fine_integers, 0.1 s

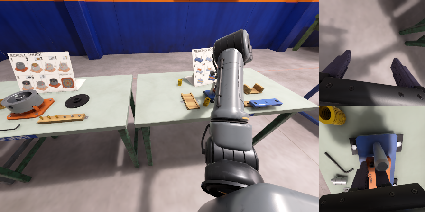R -38 -823 954, 0 0 -100, 51 -86 0, 20. L 503 96 635, 23 -25 -94, -36 -92 16, 94. Base. Head -73 43. Camera 184 -79 1397, 21 -70 -68, -96 -29 0
-3766,-82329,95425,30307,8244,-73,1961,50321,9595,63501,28607,-5011,4001,9400,0,0,0,-12782,7515

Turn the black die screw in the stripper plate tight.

-3768,-82262,95402,27795,14604,-68,1961,50296,9571,63494,28604,-5007,3995,9400,-3,-2,0,-12756,7525
